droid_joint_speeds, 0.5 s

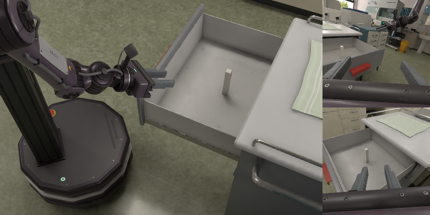R joints 41 107 -120 127 48 -2 -124, 341 -395 1005, 88 11 -46, 19 -97 13, 36. L joints 40 59 -81 95 -18 53 -141, 383 69 992, -8 -99 -7, -99 7 10, 110. Torso joints 850. Camera 133 -1082 1834, 16 58 -80, 95 -30 -3

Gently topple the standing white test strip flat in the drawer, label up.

[0.24, -0.48, 0.27, 0.12, -0.42, -1.24, 0.49, 0.67, 0.00, 0.00, 0.00, 0.00, 0.00, 0.00, 0.00, 0.00, 0.000]
